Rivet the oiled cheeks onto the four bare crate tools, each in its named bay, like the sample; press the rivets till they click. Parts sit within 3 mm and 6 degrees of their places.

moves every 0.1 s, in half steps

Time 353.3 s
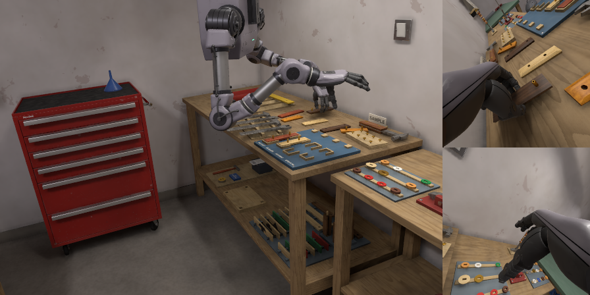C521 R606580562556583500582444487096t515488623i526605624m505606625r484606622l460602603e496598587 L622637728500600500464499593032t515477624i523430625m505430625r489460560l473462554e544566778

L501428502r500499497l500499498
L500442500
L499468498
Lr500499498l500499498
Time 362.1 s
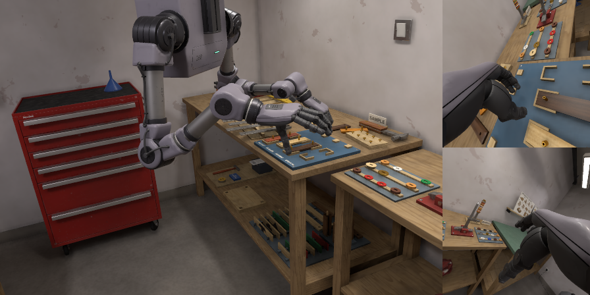C521 R550580466556583491579444473096t515488623i526605624m505606625r484606622l460602603e444598510 L595629620500600501407500536042t515482625i523425625m505425625r489460566l473462559e503585673

L537500527500462500500
L537500527502462499500
L537500527502462499500
L537500527499462498500
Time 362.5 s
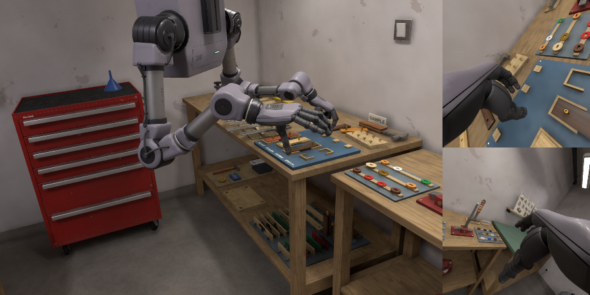C521 R550580466556583491579444473096t515488623i526605624m505606625r484606622l460602603e444598510 L603629626500600501400500508042t515482625i523425625m505425625r489460566l473462559e507587669

L537500527500462500500
L537500527502462499500
L539500526502462499500
L540500528500462500500
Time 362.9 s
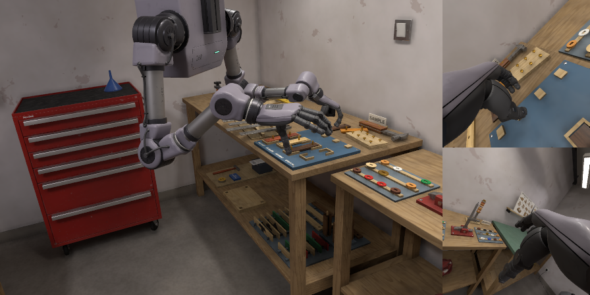C521 R550580466556583491579444473096t515488623i526605624m505606625r484606622l460602603e444598510 L611629632500600500402500480042t515482625i523425625m505425625r489460566l473462559e513590664

L540500528500462500500
L539498526502464499500
L536500525502462499500
L537500527500462500500
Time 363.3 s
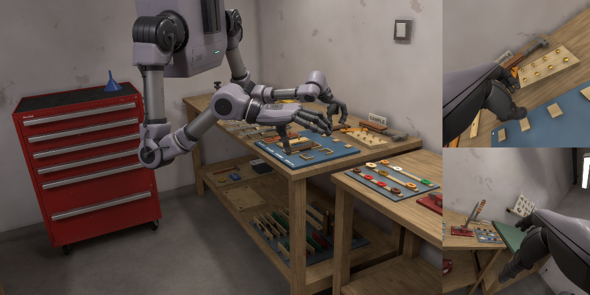C521 R550580466556583491579444473096t515488623i526605624m505606625r484606622l460602603e444598510 L619629637500600500411500455042t515482625i523425625m505425625r489460566l473462559e520591659

L537500527500462500500
L540498528502462499500
L540500528502462499500
L537500527500462500500
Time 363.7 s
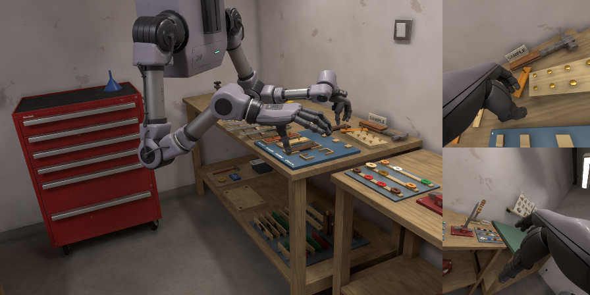C521 R550580466556583491579444473096t515488623i526605624m505606625r484606622l460602603e444598510 L627629643500600500427500432042t515482625i523425625m505425625r489460566l473462559e530591653

L537500527500462500500
L537500527500462500500
L539500526500462500500
L540502528502462499500
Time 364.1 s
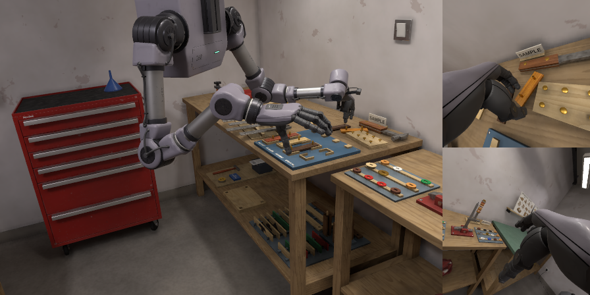C521 R550580466556583491579444473096t515488623i526605624m505606625r484606622l460602603e444598510 L635629649500600500448500414042t515482625i523425625m505425625r489460566l473462559e540589647

L537504527502462499500
L536506525500462500500
L536510525500462500500
L533514524502464499500
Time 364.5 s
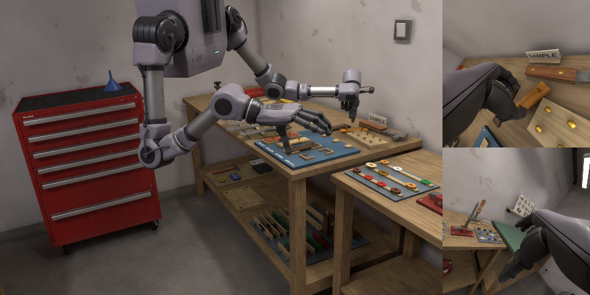C521 R550580466556583491578444473096t515488623i526605624m505606625r484606622l460602603e444598510 L643630654500600500474500403042t515482625i523425625m505425625r489460566l473462559e552584640

L521516517502474499500
L511516508500482500500
L504510505500490500500
hold
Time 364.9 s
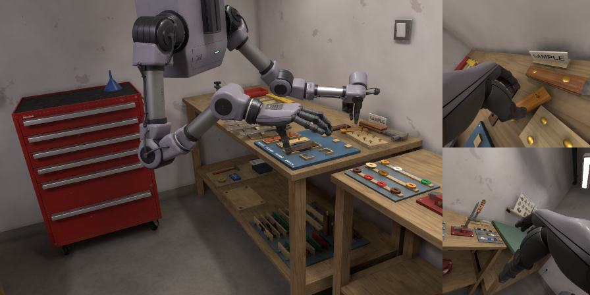C521 R550580466556583491579444473096t515488623i526605624m505606625r484606622l460602603e444598510 L645633656500600500485500401042t515482625i523425625m505425625r489460566l473462559e559580635

hold
hold
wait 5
L495526503
L489550505
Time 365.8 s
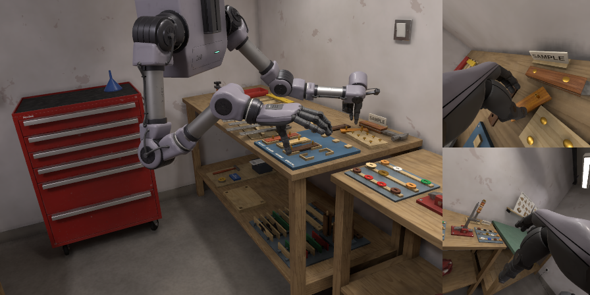C521 R550580466556583491579444473096t515488623i526605624m505606625r484606622l460602603e444598510 L645634656500600500485500401042t515482625i523425625m505425625r489460566l473462559e559580635

L490556502
L496542502
L503522505
L503508512
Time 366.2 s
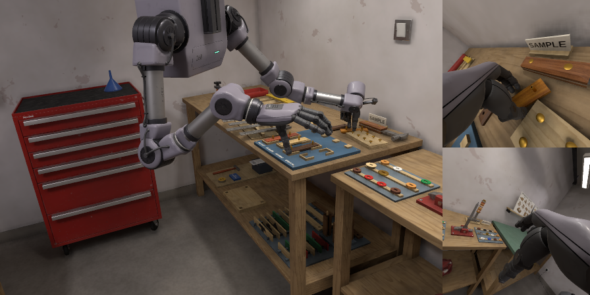C521 R550580466556583491579444473096t515488623i526605624m505606625r484606622l460602603e444598510 L643644657500600500485500401042t515482625i523425625m505425625r489460566l473462559e558581633

L502502508
L500502500t500499500
L498506496
L499508498
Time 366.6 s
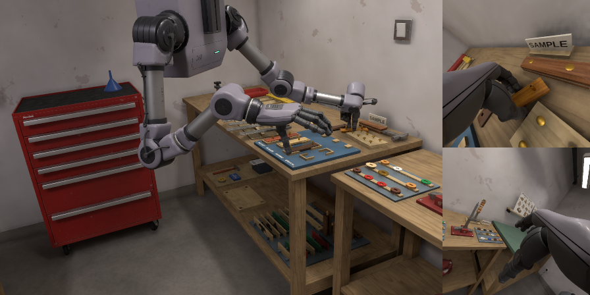C521 R550580466556583491579444473096t515488623i526605624m505606625r484606622l460602603e444598510 L643645657500600500485500401042t515482625i523425625m505425625r489460566l473462559e559580633

hold
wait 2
Lt500498500i500502500m500502500
Lt500494500i499505500m500505500
Lt500491500i499508500m500508500
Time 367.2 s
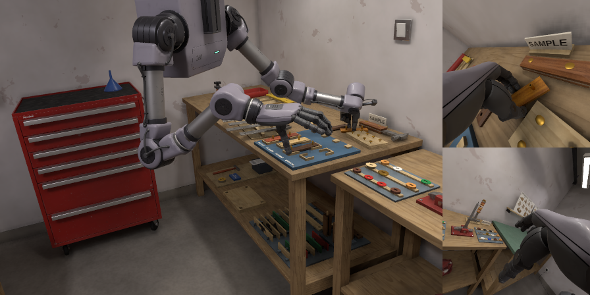C521 R550580466556583491579444473096t515488623i526605624m505606625r484606622l460602603e444598510 L643645657500600500485500401038t515480625i523427625m505427625r489460566l473462559e559580633

Lt500493500i500505500m500507500
Lt500499500i500501500m500501500
Lt501494498i500502499m500501499r500500499l500500499
Lt501489497i500504499m500503498r500500497l500500497
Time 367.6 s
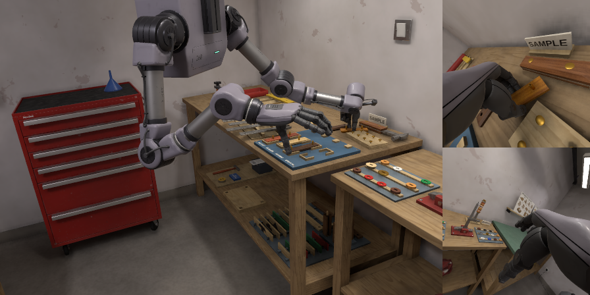C521 R550580466556583491579444473096t515488623i526605624m505606625r484606622l460602603e444598510 L643645657500600500485500401033t515477625i523430625m505429626r489460565l473462559e559580633

Li500505499m500504498
L502498499t501489498i500506499m500506498r500500497
L499482498500502500500r500500497l500500498
L499464498500506500500l500500498
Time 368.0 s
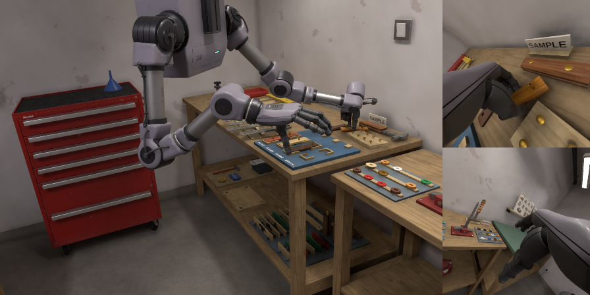C521 R550580466556583491579444473096t515488623i526605624m505606625r484606622l460602603e444598510 L643643657500600500484500401032t515476624i523430625m505430625r489460561l473462556e558581633

L496446497500516500500r500500497l500500498
L493436490500528500500m500505499r500499497l500499498
L484444481500536500500
L477460473500538500500r500499498l500499498
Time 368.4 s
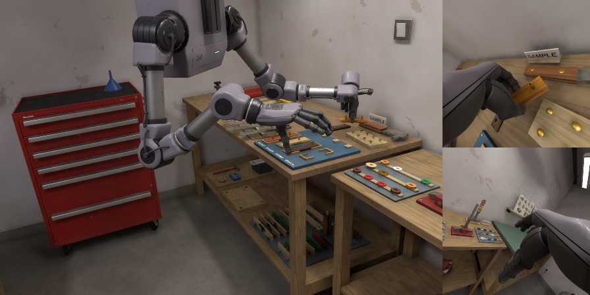C521 R550580466556583491579444473096t515488623i526605624m505606625r484606622l460602603e444598510 L641631654500600500464500407032t515476624i523430625m505429625r488459558l473461553e551584641

L472474469500540500500
L470484465498540501500
L470490463498538501500r500499499l500499499
L470494463500538500500
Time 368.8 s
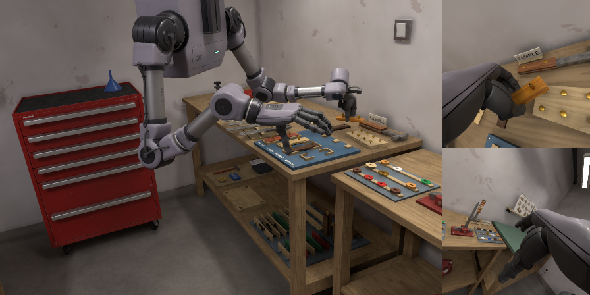C521 R550580466556583491579444473096t515488623i526605624m505606625r484606622l460602603e444598510 L635627647500600500439500420032t515476624i523430625m505430625r488458557l472461552e541588647

L469496462500540500500
L469500462500538500500
L469500462498538501500
L469500462498538501500
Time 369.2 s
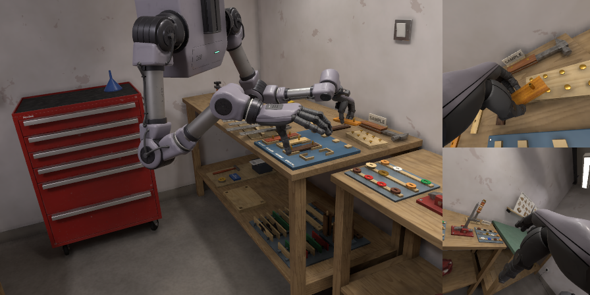C521 R550580466556583491579444473096t515488623i526605624m505606625r484606622l460602603e444598510 L628627639500600500420500440032t515476624i523430626m505430625r488458556l472460552e532591651

L470500463500540500500
L470502463500540500500
L470500463498538501500
L469498462498538501500
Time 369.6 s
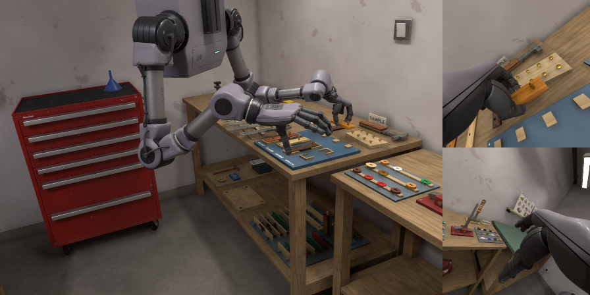C521 R550580466556583491579444473096t515488623i526605624m505606625r484606622l460602603e444598510 L622627631500600500406500465032t515476624i523430626m505430625r488458556l472460552e524592654

L470500463500538500500
L469500462500540500500
L469500462498538501500
L470500463498538501500
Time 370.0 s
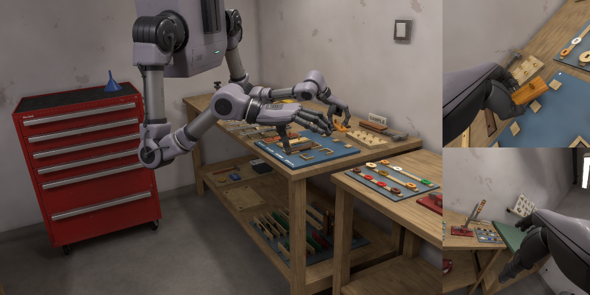C521 R550580466556583491579444473096t515488623i526605624m505606625r484606622l460602603e444598510 L615627623500600500400500493032t515476624i523430626m505430625r488458556l472460552e518593656

L469500462498538501500
L469500462500540500500
L469500462500538500500
L469500462500540500500
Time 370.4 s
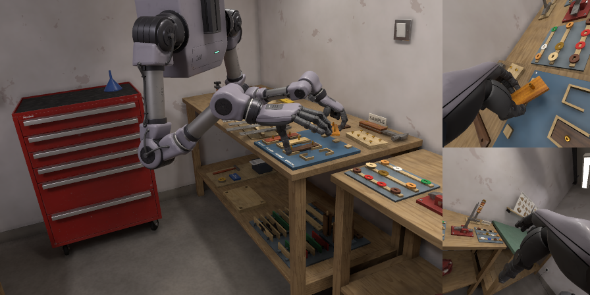C521 R550580466556583491579444473096t515488623i526605624m505606625r484606622l460602603e444598510 L609627615500600501402500521032t515476624i523430626m505430625r488458556l472460552e513593656

L470500463498538501500
L470500463498538501500
L470500463498538501500
L469500462500540500500
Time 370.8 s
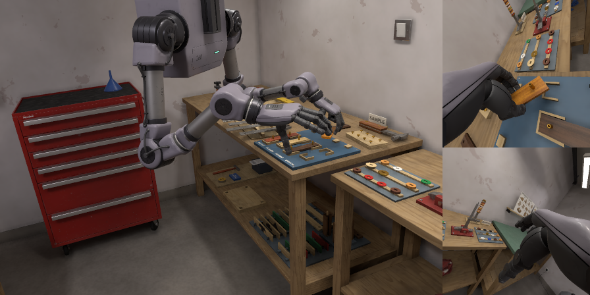C521 R550580466556583491579444473096t515488623i526605624m505606625r484606622l460602603e444598510 L602627608500600500412500548032t515476624i523430626m505430625r488458556l472460552e510594656

L469498462500540500500
L469500462498538501500
L470500463498538501500
L470500463500538500500
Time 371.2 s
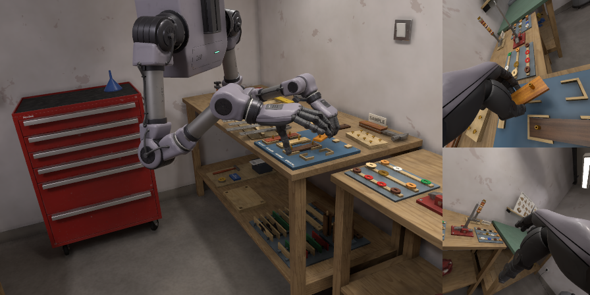C521 R550580466556583491579444473096t515488623i526605624m505606625r484606622l460602603e444598510 L596627600501600500429500570032t515476624i523430626m505429625r488458556l472460552e509595654

L469500462500540500500
L469504462499540503500
L470506463499538503500
L473508466500534500500
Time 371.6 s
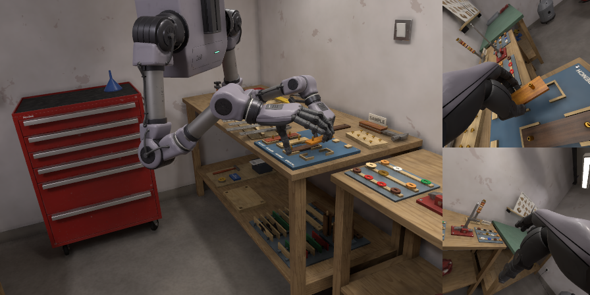C521 R550580467556583491579444473096t515488623i526605624m505606625r484606622l460602603e445598510 L589628592500600500451500587032t515476624i523430626m505429625r488458556l472460552e508596649

L479510474500528500500
L486512484500520500500
Lt500490498r500499499l500499499
L499504498498504501500
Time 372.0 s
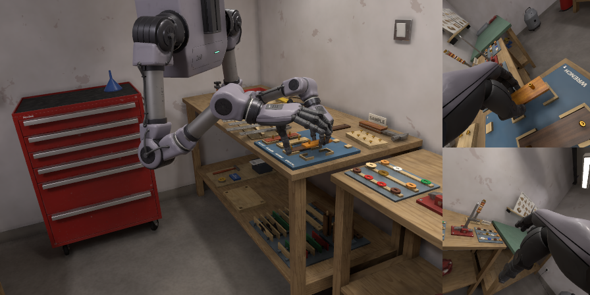C521 R550580466556583491579444473096t515488623i526605624m505606625r484606622l460602603e444598510 L586630589501600500462500593032t515476624i523430625m505429625r488457556l472460551e508597645

hold
hold
hold
hold
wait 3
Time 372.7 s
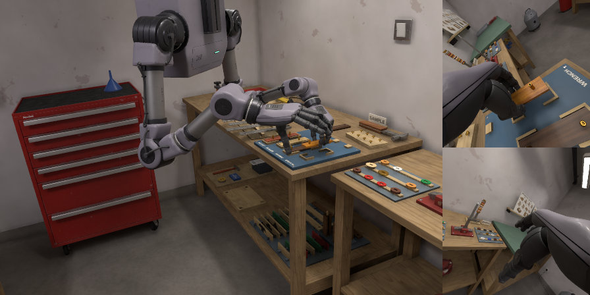C521 R550580466556583491579444473096t515488623i526605624m505606625r484606622l460602603e444598510 L587630589500600499463501593032t514476624i523430625m505429625r488457556l472459551e508597646

L498516501503498496500
L498530501504498494500
L498536501503498492500
L499534503501498493500
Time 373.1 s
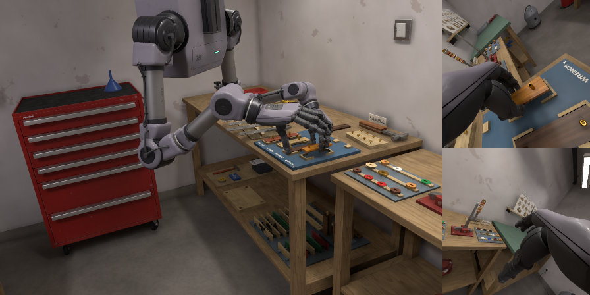C521 R550580466556583491579444473096t515488623i526605624m505606625r484606622l460602603e444598510 L587635589504600501461500592032t514476624i523430625m505429625r488457556l472459551e505598644

L500526500502498495500
L499520498501498497500
L496514497
L496510500
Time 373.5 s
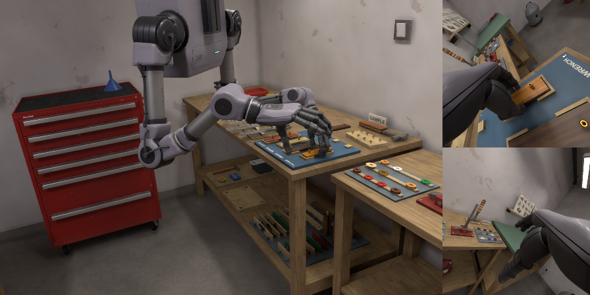C521 R550580466556583491579444473096t515488623i526605624m505606625r484606622l460602603e444598510 L586640589506600502460501592032t514476624i523430625m505429625r488457556l472459551e502598642

L496506500499500503500
L497504499496500506500
L500506500495500509500
L503506501496500511500t502490498m500506498
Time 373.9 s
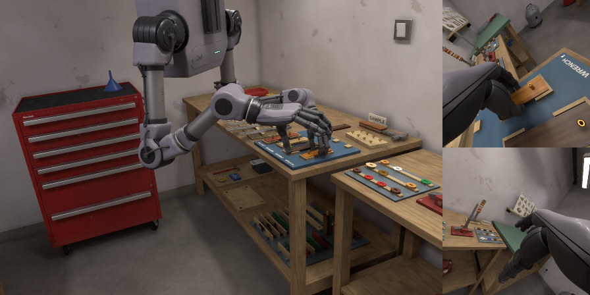C521 R550580467556583491579444473096t515488623i526605624m505606625r484606622l460602603e444598510 L586641589503600500460501592032t514476624i523430625m505429625r488457556l472459551e503598643

hold
L500500500
hold
hold
Lt501492499i500504499m500504499
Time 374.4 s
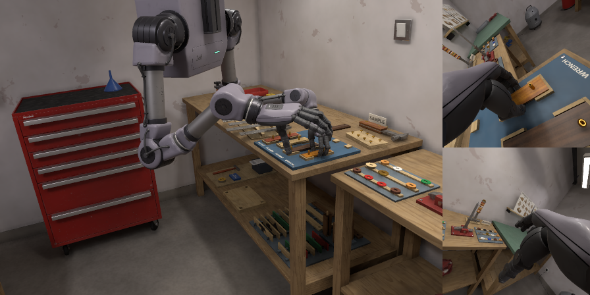C521 R550580466556583491579444473096t515488623i526605624m505606625r484606622l460602603e444598510 L586642589500600499460501592032t515477624i523430625m505430625r488457556l472459551e505598644

Lt500497500i500501500m500501500
Lt500501500i500499500m500499500
hold
Lt500501500i500499500m500499500
Lt500501500i500499500m500499500
Lt500503500i500497500m500497500
Lt500504500i500496500m500496500
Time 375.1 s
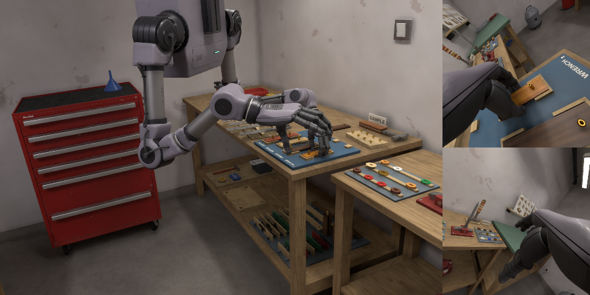C521 R550580466556583491579444473096t515488623i526605624m505606625r484606622l460602603e444598510 L586642589500600499460501592037t514479625i523427626m505427626r488457556l472459551e505598644

Lt500503500m500498500r500501503l500501503
Lt501501500r500501505l501503505
L500496500r500501505l501503505
L500472500r500501505l500501505
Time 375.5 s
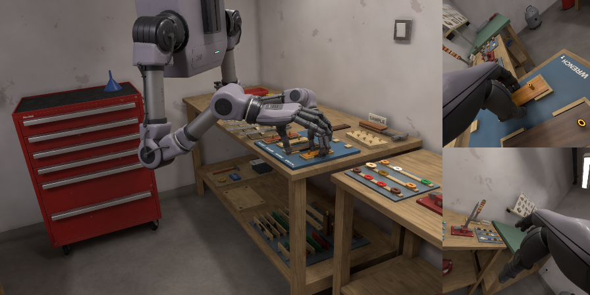C521 R550580466556583491579444473096t515488623i526605624m505606625r484606622l460602603e444598510 L586641589500600499460501592042t515482625i523424626m505425626r488458560l473462555e505598644

L500444500r500501505l500500504
L502432499r500501504
L502440499r500501503
L500464500
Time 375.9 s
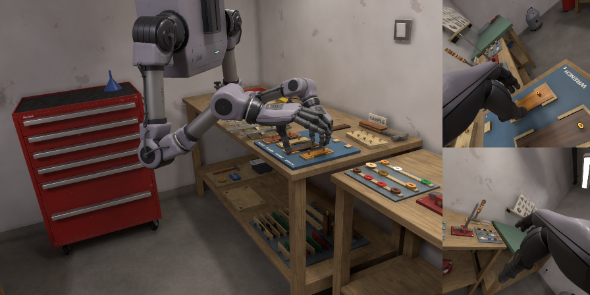C521 R550580466556583491579444473096t515488623i526605624m505606625r484606622l460602603e444598510 L586629589500600499460501592042t515482625i523424626m505425626r489459565l473462559e507597646

hold
hold
hold
L500500500 B499501501
B492502509
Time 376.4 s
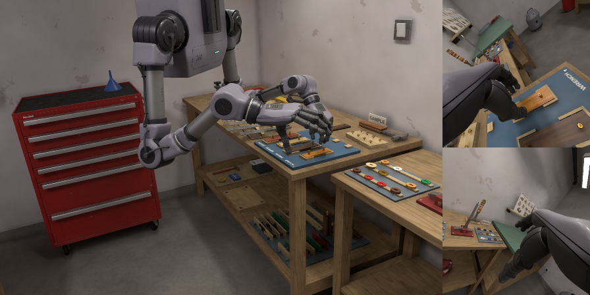C521 R550580467556583491579444473096t515488623i526605624m505606625r484606622l460602603e444598510 L586628589500600499460501592042t515482625i523424626m505425626r489460566l473462559e508597647

B479503524
B463505541
B450507555
B443508564
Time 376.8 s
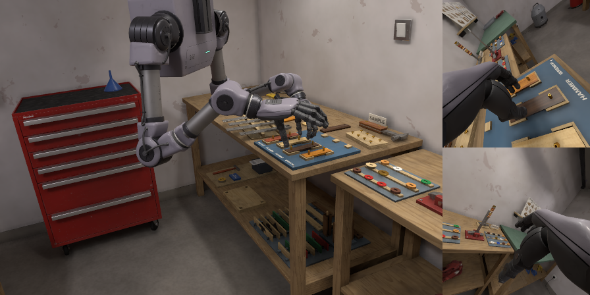C521 R550580483556583497581444482096t515488623i526605624m505606625r484606622l460602603e441598515 L574628609500600499451501587042t515482625i523424626m505425626r489460566l473462559e490597658

B440507568
B443507564
B449506557
B461505545
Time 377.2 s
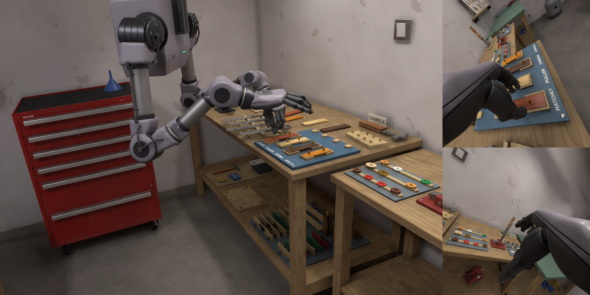C521 R546580513556583507583444497096t515488623i526605624m505606625r484606622l460602603e433598524 L546628641500600499436501577042t515482625i523424626m505425626r489460566l473462559e455597674

B475503529
B490501512
hold
hold
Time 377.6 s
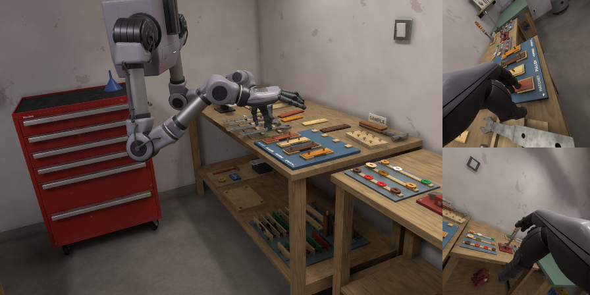C521 R544580521555583510583444501096t515488623i526605624m505606625r484606622l460602603e431598526 L537628649500600499432501573042t515482625i523424626m505425626r489460566l473462559e444597677

hold
hold
hold
L502500504500502500500
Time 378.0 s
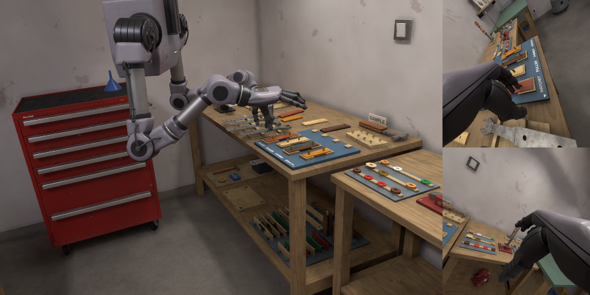C521 R545580521555583510583444501096t515488623i526605624m505606625r484606622l460602603e431598526 L538628648500600499432501573042t515482625i523424626m505425626r489460566l473462559e445597676

L503500525500508500500
L504500551500516500500
L504500580500526500500
L507500596500532500500
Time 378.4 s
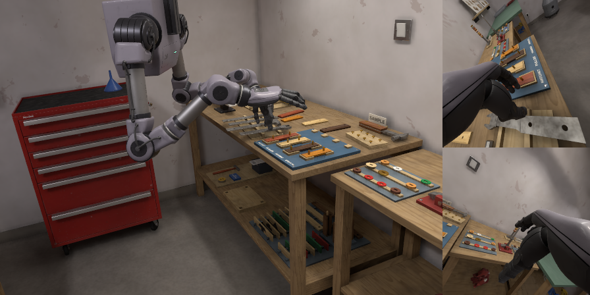C521 R544580521555583510583444501096t515488623i526605624m505606625r484606622l460602603e431598526 L538628657500600499440501580042t515482625i523424626m505425626r489460566l473462559e447590694

L507500605502536499500
L509500604500536500500
L507504600500536500500
L507508596500534500500
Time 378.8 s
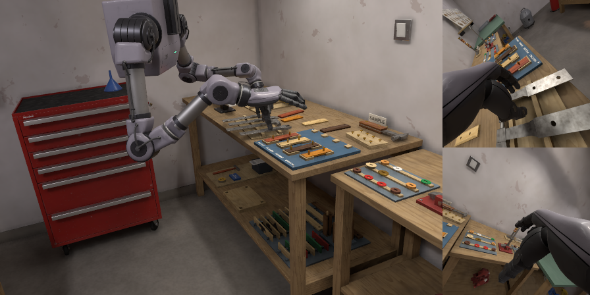C521 R544580521555583510583444501096t515488623i526605624m505606625r484606622l460602603e431598526 L540628679500600500463500593042t515482625i523424626m505425626r489460566l473462559e455571718

L505516573500528500500
L504524547500522500500
L501520522500512500500
hold
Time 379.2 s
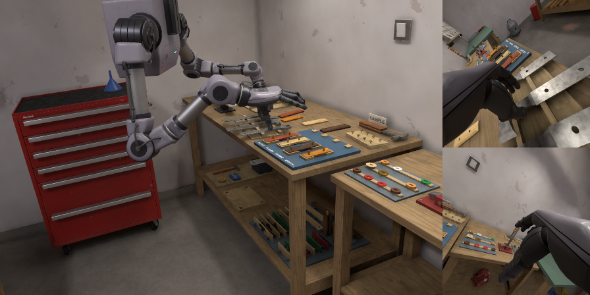C521 R544580521555583510583444501096t515488623i526605624m505606625r484606622l460602603e431598526 L541632690500600500478501598042t515482625i523424626m505425626r489460566l473462559e459569720

hold
hold
hold
hold
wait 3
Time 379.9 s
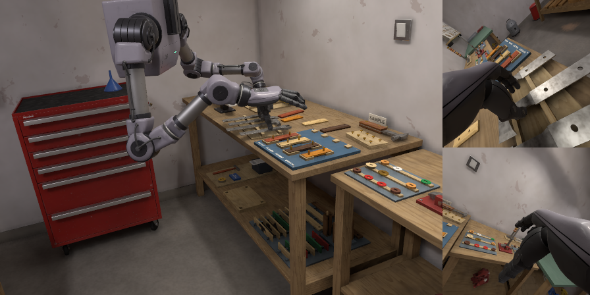C521 R544580521555583510583444501096t515488623i526605624m505606625r484606622l460602603e431598526 L541632691500600500478500598042t515482625i523424626m505425626r489460566l473462559e459569720

L502514499t500497500i500504500m500503500
L502526499500502500500t500495499i500503499m500503499
L501534497t500499500i500502500m500501500
L502532499t500498500i500502500m500501500
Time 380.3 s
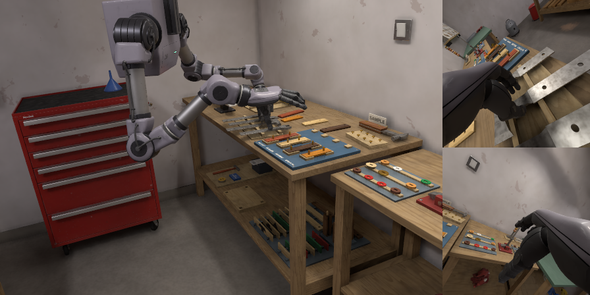C521 R544580521555583510583444501096t515488623i526605624m505606625r484606622l460602603e431598526 L541637690500600500479500598036t515478624i523427625m505427625r489460566l473462559e460573716

L500528500t500495500i500503500m500503500r500500499l500500499
L500522500t500499500i500501500m500501500r500500501l500500501
L500514500t500501500
Lr500500501l500500501
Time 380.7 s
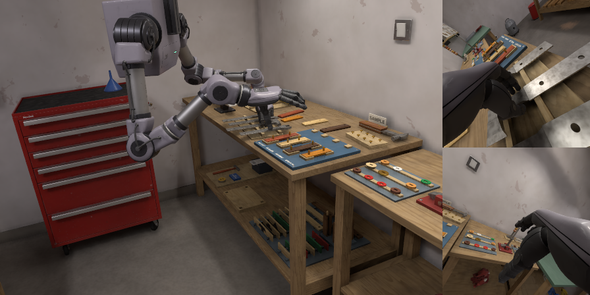C521 R544580521555583510583444501096t515488623i526605624m505606625r484606622l460602603e431598526 L541641690500600500479500598033t515477624i523429625m505429625r489460566l473462560e460576713

hold
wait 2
Lt500498500i500502500m500502500
Lt500495500i499505500m500505500
Lt500491500i499509500m500508500
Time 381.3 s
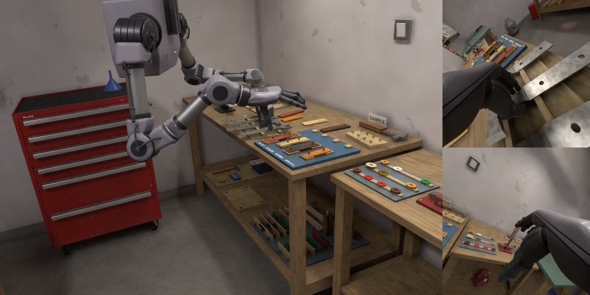C521 R544580521555583510583444501096t515488623i526605624m505606625r484606622l460602603e431598526 L541641690500600500479500598029t515475624i522432625m505432625r489460567l473462560e460576713

Lt500489500i499510500m500510500
Lt500496500i500501500m500502500
Lt501494498i500502499m500501499r500500498l500500499
Lt502484494i500506497m500505496r500500497l500500497
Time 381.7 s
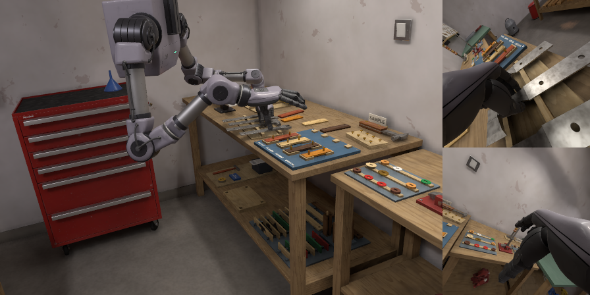C521 R544580521555583510583444501096t515488623i526605624m505606625r484606622l460602603e431598526 L541641690500600500479500598021t515471624i522436625m505436625r489460566l473462559e460576713

Lt503476491i499512496m500510495r500500497
L499496498t502478492i499511496r500500497
L500484500t503477492i499513496m500511496r500500497l500500498
L502468499r500500497l500500498
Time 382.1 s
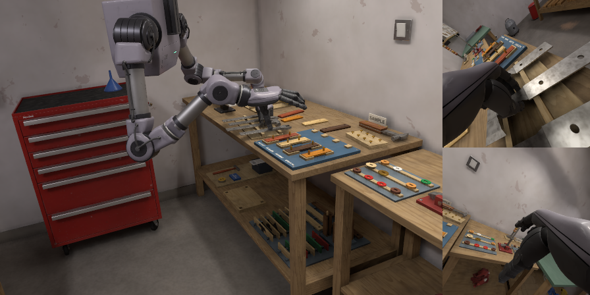C521 R544580521555583510583444501096t515488623i526605624m505606625r484606622l460602603e431598526 L541640690500600500479500598018t515470624i522436625m505436625r489460562l473462556e460575714

L508440498500498500500r500500497l500500498
L513418490500496500500r500499497l500500498
L530420470500494500500
L551434449500494500500r500499497l500499498
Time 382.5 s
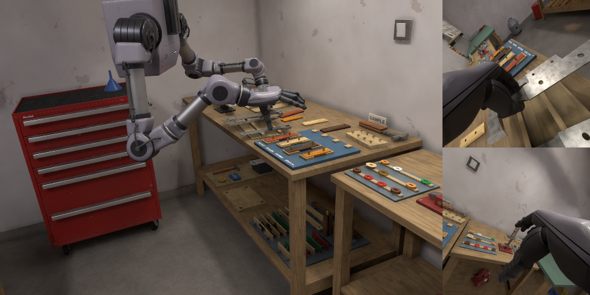C521 R544580521555583510583444501096t515488623i526605624m505606625r484606622l460602603e431598526 L545625686500600500476500597018t515470624i522437625m505437625r488459558l473462554e461569719

L567462436500492500500
L572480431500492500500
L573492429500492500500r500499499l500499498
L576496427500492500500
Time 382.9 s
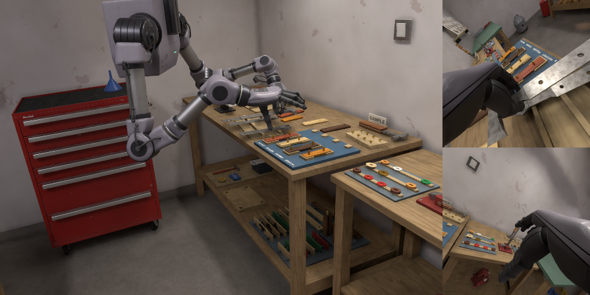C521 R544580521555583510583444501096t515488623i526605624m505606625r484606622l460602603e431598526 L560622672500600500470500596018t515470624i522437625m505437625r488458556l472461552e474582701

L576498427500492500500
L576496427502492499500
L573496429502492499500
L572496431502492499500
